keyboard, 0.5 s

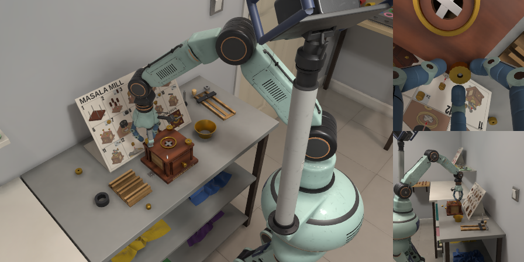R -163 928 942, 0 100 0, -63 0 -77, 32, tips 0 -24 146, 20 12 146, -21 12 146. Base. Camera 1049, 1 68 73, 100 -2 0

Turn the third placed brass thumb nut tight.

> f1 s2 q62 x1
